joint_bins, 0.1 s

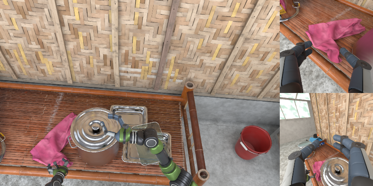R joints -59 109 36 41 -60 66, 450 495 694, 59 81 4, 81 -59 0, 35, tips 0 -27 146, 12 26 147, -12 26 146. L joints 76 51 84 69 -106 67, 410 839 148, 66 47 -58, 58 -82 0, 74, tips 0 46 146, 12 -45 147, -12 -45 147. Torso joints 10. Camera -176 384 1783, 60 -3 -80, 4 -100 7

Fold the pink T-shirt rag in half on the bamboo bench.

128 128 128 128 128 128 70 128 128 128 128 128 128 128 128 128 127 127 128 127 129 127 132 128 126 128 128 129 128 128 130 128 128
